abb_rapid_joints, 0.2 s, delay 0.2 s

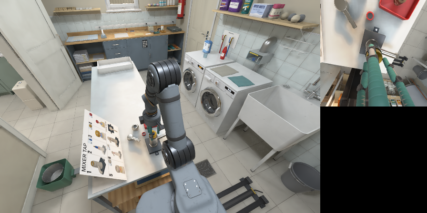R joints 3 -9 20 135 -7 29 -62, 479 15 1003, 1 0 -100, 87 -50 0, 57. Torso joints 857. Base. Camera 17 140 1696, 68 -26 -69, -35 -94 0
MoveAbsJ [3.3,-8.7,19.7,134.7,-7.4,29.3,-62.2], vmax, fine, tool0;
g_MoveTo 57.0;
Set_torso [857.4];
Set_base [0.0,0.0,0.0];

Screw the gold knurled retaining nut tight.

MoveAbsJ [9.2,-18.0,20.2,133.7,-7.4,29.9,-97.2], vmax, fine, tool0;
g_MoveTo 39.0;
Set_base [0.0,0.1,0.0];
